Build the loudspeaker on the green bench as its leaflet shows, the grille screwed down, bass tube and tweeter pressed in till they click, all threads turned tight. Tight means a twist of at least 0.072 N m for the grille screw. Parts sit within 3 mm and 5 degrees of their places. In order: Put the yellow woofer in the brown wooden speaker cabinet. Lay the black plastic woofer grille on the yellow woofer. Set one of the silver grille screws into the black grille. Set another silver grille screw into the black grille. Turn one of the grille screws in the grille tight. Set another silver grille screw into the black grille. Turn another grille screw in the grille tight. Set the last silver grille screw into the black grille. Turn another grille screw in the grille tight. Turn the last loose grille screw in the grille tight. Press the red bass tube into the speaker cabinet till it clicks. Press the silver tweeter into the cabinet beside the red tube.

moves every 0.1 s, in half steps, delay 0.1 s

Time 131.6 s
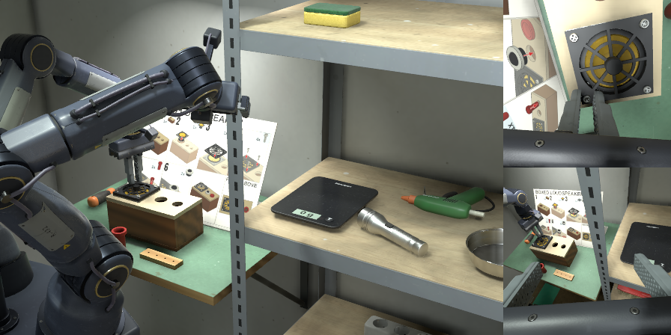C523 R481600557506550587599509488110e412591469 L419690682500600500441500419014e379592628

L501500498500396500486
L498500499500438500500
L496500498500490500500
L498500499500544500500
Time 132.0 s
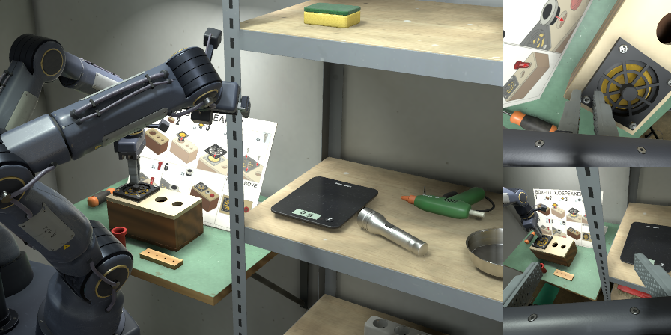C523 R481600557506550587599509488110e412591469 L419690682500600500496500400008e383592625

L498500499500584500500
L498500499500604500500
L498500499500612500500
L498498499501614498500
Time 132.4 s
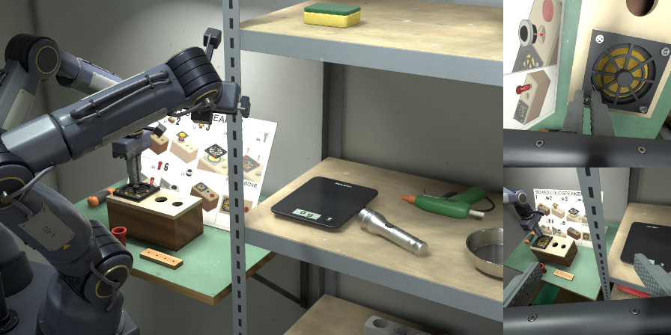C523 R481600557506550587599509488110e412591469 L419690682500600500439500421008e378592629

L498498499501612498500
L498498499500610500500
L498498499500610500500
L500498500501610498500
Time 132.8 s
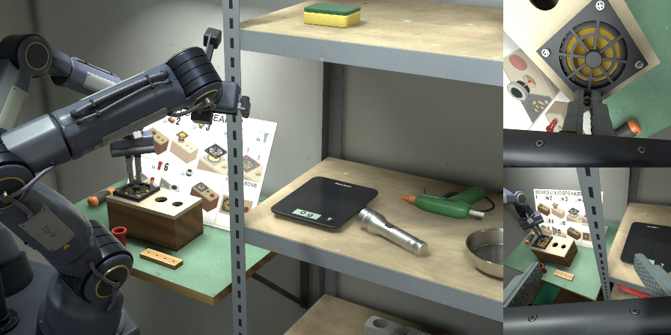C523 R481600557506550587599509488110e412591469 L419691682500600500400500493008e372592633

L500498500501612498500
L500498500501610498500
L500498500500612500500
L500498500500612500500
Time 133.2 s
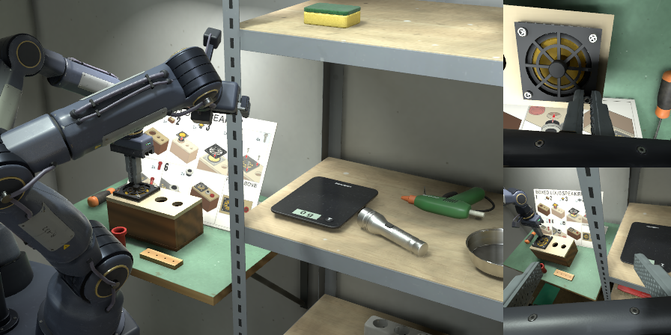C523 R481600557506550587599509488110e412591469 L419691682500600500428500570008e367594637

L500498500501608498500
L499498497501610498500
L499498497501610498500e474514521
L499498497500612500500
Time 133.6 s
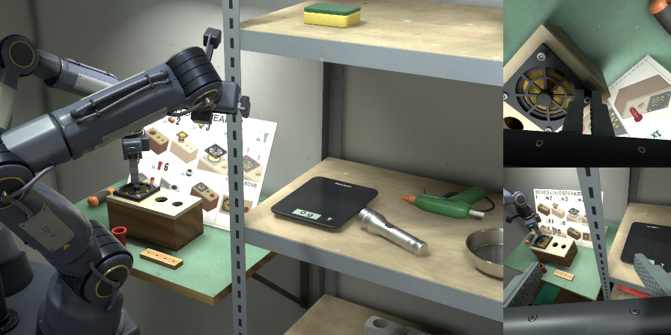C523 R481600558506550587599509488110e412591469 L419691683500600500503500600008e362597641

L499498497500610500500
L499498497501612498500
L499498497501612498500
L499498497500612500500
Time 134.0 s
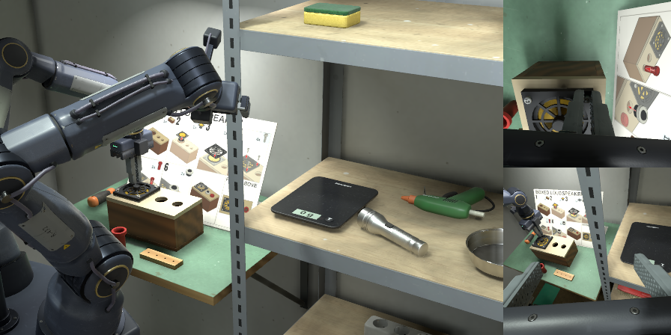C523 R481600558506550587599509488110e412591469 L419691683500600500582500557008e358599644

L499498497500612500500
L499498497500612500500
L499498497501602498510
L499498497501560498506
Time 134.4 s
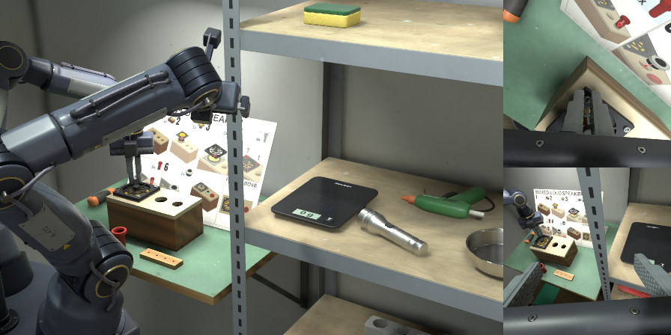C523 R481600558506550587599509488110e412591469 L419691683500600500598500479008e355603648

L499498497500510500500
L499498497500456500500
L498498499500416500500
L498498499500398500500
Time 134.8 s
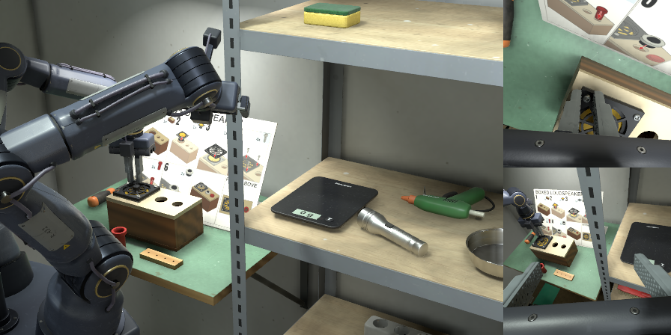C523 R481600557506550587599509488110e412591469 L419691682500600500600500493014e356601646

L498498499500390500500
L498498499500388500500
L500498500501388498500
L501498498501390498500
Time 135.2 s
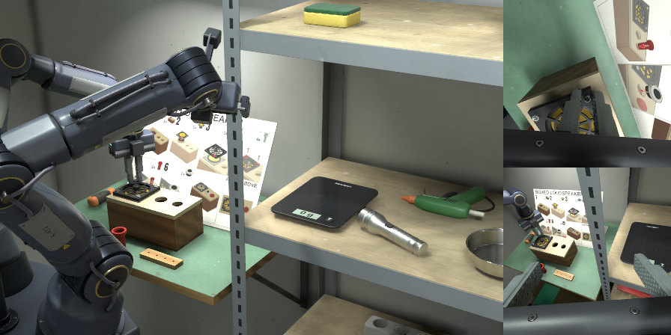C523 R481600558506550587599509488110e412591469 L419691682500600500573500569014e360598643

L499500497498390499500
L498500499498388499500
L498498499500388500500
L499498497500392500500
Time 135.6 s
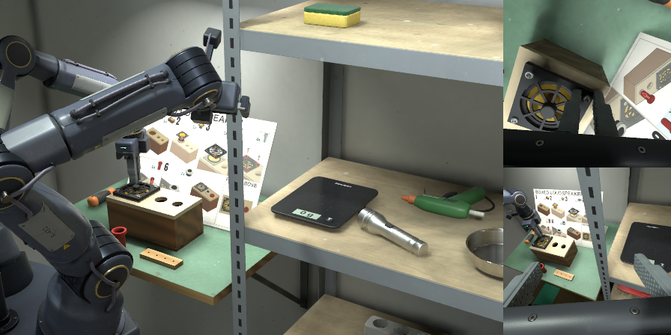C523 R481600558506550587599509488110e412591469 L419691683500600500498500600014e364596639

L499498497500390500500
L498500499498390499500
L498500499498390499500e516494490
L498498499500388500500
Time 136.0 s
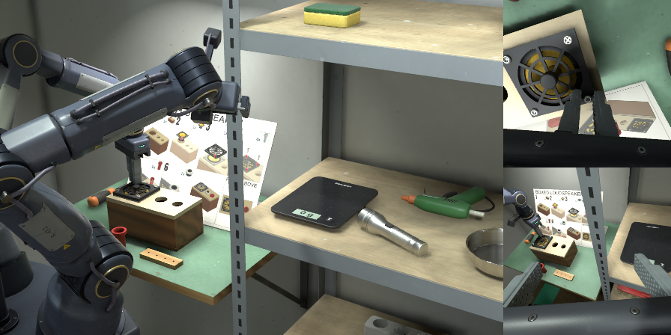C523 R481600557506550587599509488110e412591469 L419691682501600500425500566014e368594636

L498498499500388500500
L499500497500390500500
L498500499500392500500
L498500499498392499500
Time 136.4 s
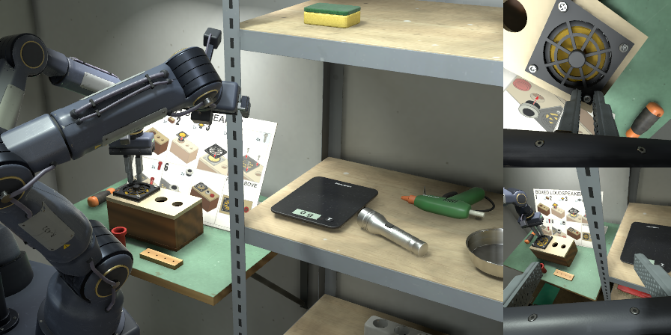C523 R481600557506550587599509488110e412591469 L419691683500600500401500488014e373592632

L499500497498390499500
L499500497500386500500
L499500497500388500500
L499500497500392500500
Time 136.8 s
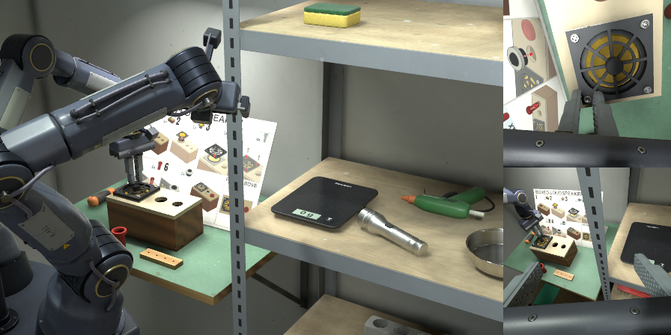C523 R481600557506550587599509488110e412591469 L419690683500600500442500419014e379592628

L499500497500398500486
L499500497500440500500
L498500499500484500500
hold
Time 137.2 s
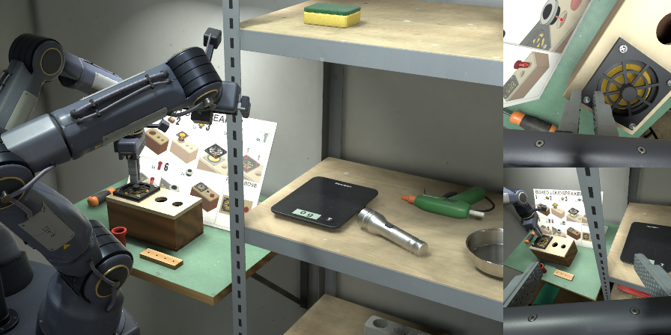C523 R481600557506550587599509488110e412591469 L419690682500600500496500400014e383592626

hold
hold
hold
hold
L498500499500544500500
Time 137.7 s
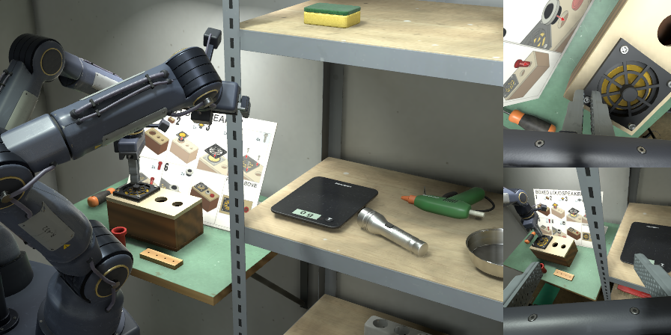C523 R481600557506550587599509488110e412591469 L419690682500600500495500400008e383592626

L498500499500586500500
L498500499501606498500
L498500499501608498500
L498498499500610500500
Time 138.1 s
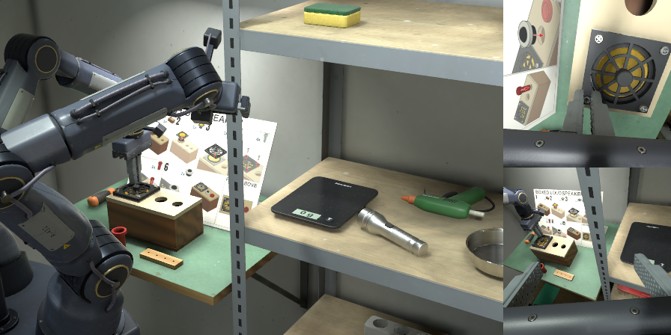C523 R481600557506550587599509488110e412591469 L419690682500600500438500422008e377592629

L498498499500610500500
L498498499501612498500
L498498499501612498500
L498498499500608500500
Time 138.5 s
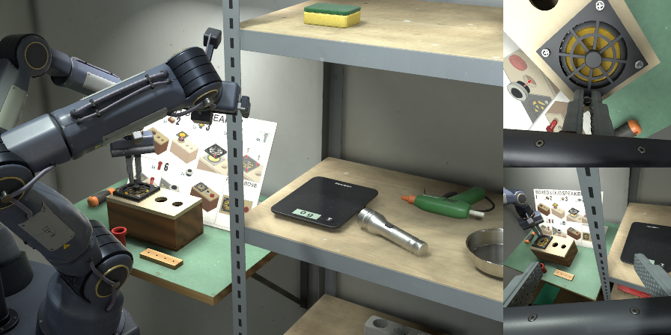C523 R481600557506550587599509488110e412591469 L419691682500600500400500493008e372592633

L500498500500612500500
L500498500501610498500
L500498500501612498500
L500498500500612500500
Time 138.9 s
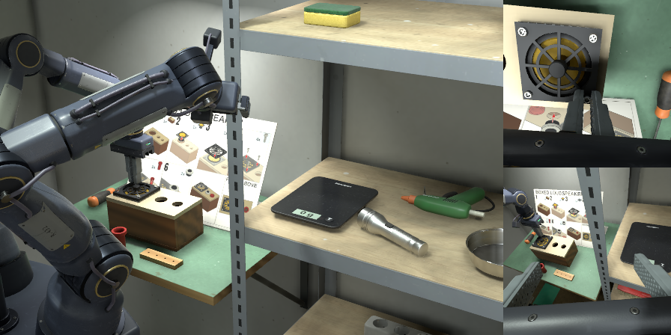C523 R481600557506550587599509488110e412591469 L419691682500600500436500577008e367594637

L500498500501610498500
L500498500501610498500
L499498497500612500500
L499498497500612500500
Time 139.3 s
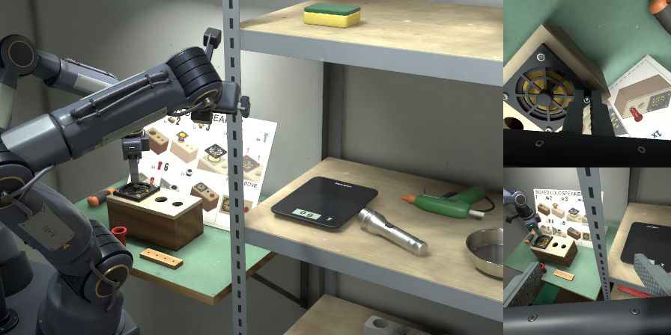C523 R481600558506550587599509488110e412591469 L419691682500600500503500600008e363596641

L499498497501612498500
L499498497501612498500
L499498497500610500500
L499498497500612500500e477518520
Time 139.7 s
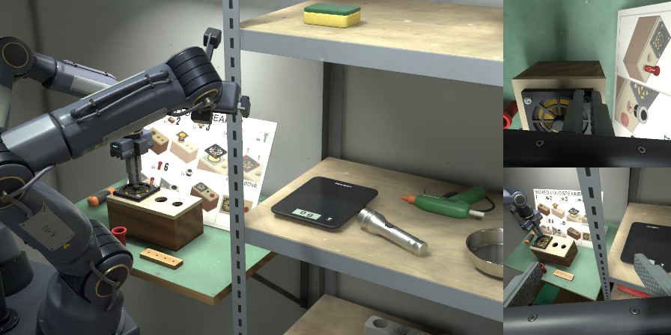C523 R481600558506550587599509488110e412591469 L419691683500600500576500565008e359599644

L499498497501610498500
L499498497501610498500
L499498497500602500510
L499498497500562500506
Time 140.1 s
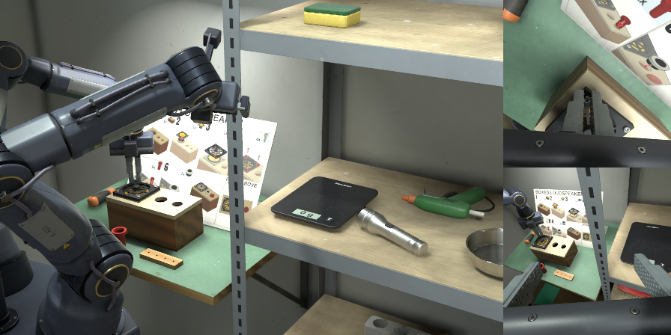C523 R481600558506550587599509488110e412591469 L419691683500600500599500488008e355603648

L499498497501508498500
L499498497501456498500
L499498497500416500500
L498498499500396500500
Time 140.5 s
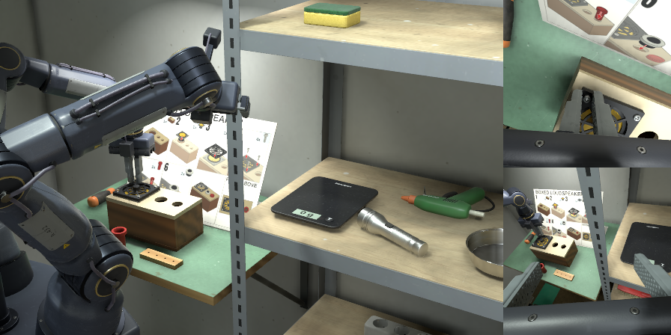C523 R481600557506550587599509488110e412591469 L419691682500600500600500493014e356601647

L500498500498390499500
L498498499498390499500
L498498499500390500500
L498498499500388500500
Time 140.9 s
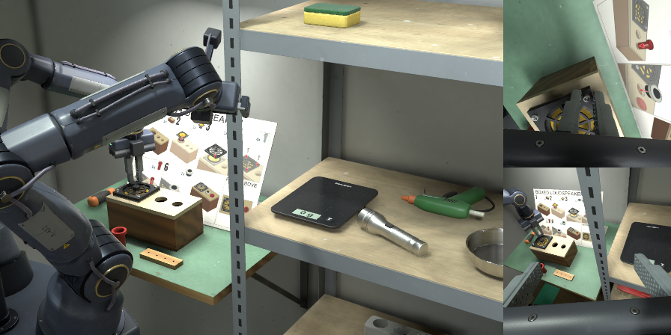C523 R481600558506550587599509488110e412591469 L419691682500600500573500569014e359598644

L498500499500390500500
L498500499500390500500
L499498497500390500500
L499498497500390500500
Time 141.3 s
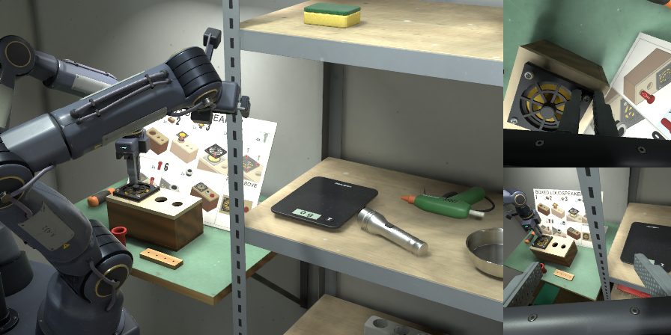C523 R481600558506550587599509488110e412591469 L419691682500600500499500600014e364595640

L498498499500388500500
L498498499498390499500
L498500499498390499500
L499500497500392500500
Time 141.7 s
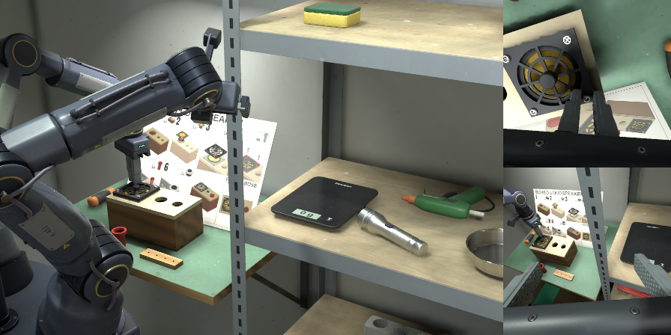C523 R481600557506550587599509488110e412591469 L419690682500600500424500565014e368593636

L499498497500390500500
L499498497500388500500
L498500499500388500500
L498500499500392500500
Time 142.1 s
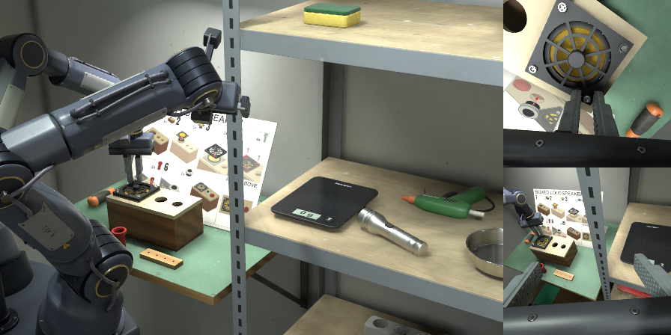C523 R481600557506550587599509488110e412591469 L419690682500600500401500489014e374592632

L498500499498388499500e520498485
L501500498498392499500
L499500497500388500500
L499500497500388500500
